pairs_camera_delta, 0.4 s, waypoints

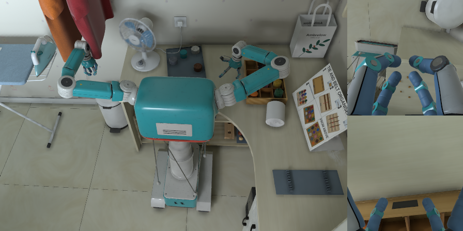R 378 -277 2040, -5 56 83, 84 -43 34, 126, tips 0 -105 99, 104 0 100, 0 47 123, -47 0 124. L -509 -271 1987, 6 59 81, -73 -52 44, 20, tips 0 17 123, 17 0 123, 0 -17 123, -17 0 123. Base. Camera 1621, -7 -58 -81

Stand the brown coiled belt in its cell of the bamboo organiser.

R: position x=-63 y=-35 z=+30 rotation rx=-1.0 ry=-9.8 rz=-14.0 thumb thumb_x=+0 thumb_y=+0 thumb_z=+0 index index_x=+1 index_y=+0 index_z=-1 middle middle_x=+0 middle_y=+0 middle_z=+0 ring ring_x=+0 ring_y=+0 ring_z=+0 | L: position x=+0 y=+0 z=+0 grip=-1 index index_x=+0 index_y=+0 index_z=+0 middle middle_x=+0 middle_y=+0 middle_z=+0 ring ring_x=+1 ring_y=+0 ring_z=+0 | base forward=+0 left=+0 turn_left=+0.0
